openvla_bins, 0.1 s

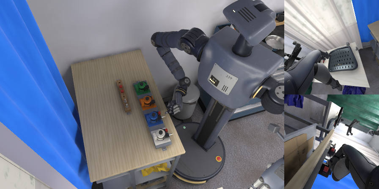R 148 109 1330, -85 52 2, 44 74 -51, 0, tips 21 44 80, 18 45 124, 6 44 74, -10 40 66, -22 39 60. L 404 300 756, 0 57 82, 75 -54 38, 96, tips 15 12 123, 21 -106 124, 4 -106 125, -13 -107 122, -28 -104 102. Base. Camera 1199, 0 -57 -82

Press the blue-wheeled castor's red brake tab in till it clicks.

121 128 128 128 128 128 0 128 128 128 128 128 128 128 128 128 128 128 128 128 128 128 128 128 128 128 128 128 255 128 128 128 128 128 128 128 128 128 128 128 128 128 128 128 128 128 128
